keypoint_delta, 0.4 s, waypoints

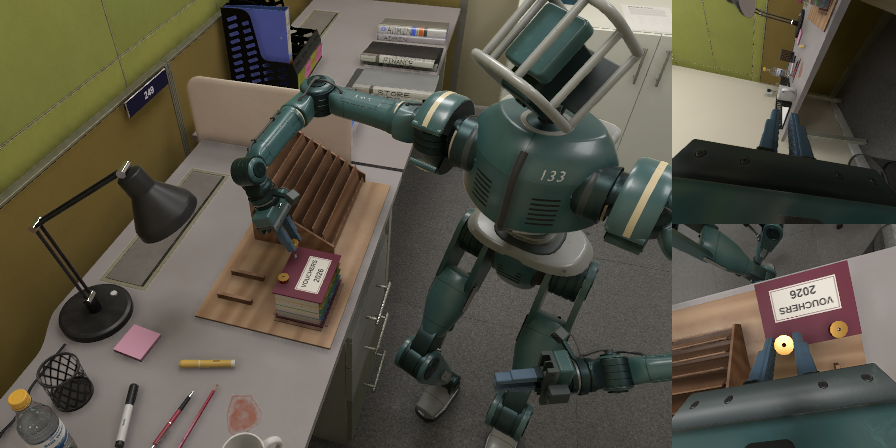R -117 898 938, 40 91 -12, -29 0 -96, 25. L 293 918 571, -100 8 -2, 8 100 0, 13. Base. Camera 1047, -1 67 74, 100 2 0

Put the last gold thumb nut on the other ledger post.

R502501498493500475507500522 L500500500 B500500500
